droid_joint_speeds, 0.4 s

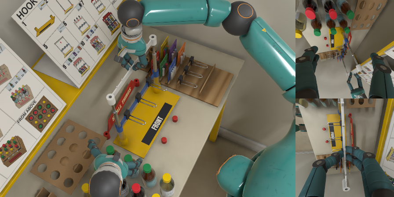R joints 112 50 -82 64 106 -95 38, 577 -182 338, 8 1 -100, 100 0 8, 0, tips 0 -8 145, 12 7 146, -12 7 146. L joints 87 72 -60 116 -84 57 67, 481 95 303, 36 -54 -76, 93 12 35, 126, tips 0 75 145, 12 -74 147, -12 -74 147. Torso joints 483. Base. Camera 168 352 1208, 30 -44 -85, -88 -48 -6

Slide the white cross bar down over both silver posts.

[-0.13, 0.03, 0.00, 0.16, -0.07, 0.14, 0.09, 1.00, 0.000, 0.000, 0.000, 0.000, 0.000, 0.000, 0.000, 0.000, 0.000, 0.00, 0.00, 0.00, 0.00, 0.00, 0.00, 0.00, 0.00, 0.000, 0.000, 0.000, 0.000, 0.000, 0.000, 0.000, 0.000, 0.000, 0.000, 0.000, 0.000, 0.000]
